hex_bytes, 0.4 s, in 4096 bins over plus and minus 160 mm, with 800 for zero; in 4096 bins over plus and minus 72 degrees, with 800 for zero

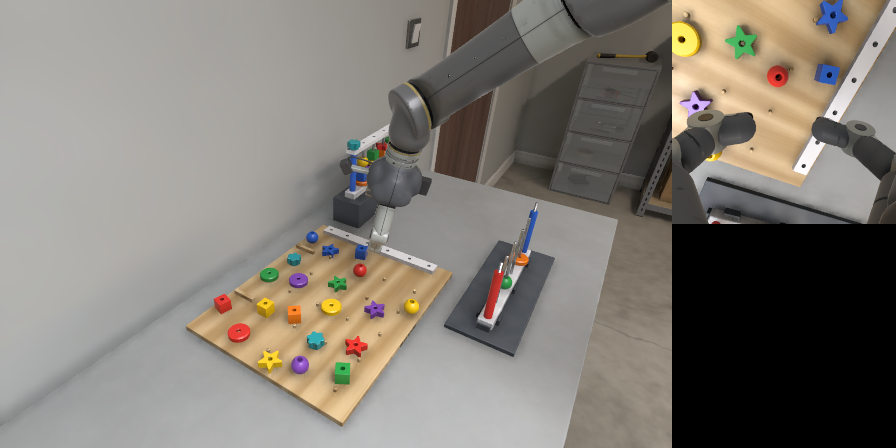R 86 472 738, -18 97 14, 18 -11 98, 46, tips 0 -35 158, 30 122 159, 0 33 160, -30 124 157. Base. Camera 595, 0 52 85, 100 -1 0

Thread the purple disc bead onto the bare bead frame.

A2873490185382D645B2A800800800800800800800800800800800800800800800
